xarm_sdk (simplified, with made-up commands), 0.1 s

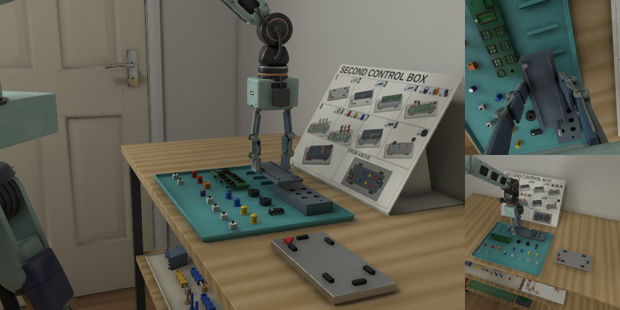R 496 355 71, 0 1 -100, 80 61 0, 57. Base. Camera 708 -655 338, -28 93 -24, 96 29 0
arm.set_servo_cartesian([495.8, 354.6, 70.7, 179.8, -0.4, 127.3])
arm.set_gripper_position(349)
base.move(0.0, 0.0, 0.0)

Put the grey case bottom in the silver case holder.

arm.set_servo_cartesian([518.2, 304.9, 75.4, 179.9, -0.1, 127.3])
arm.set_gripper_position(294)
base.move(-0.2, 0.1, 0.0)
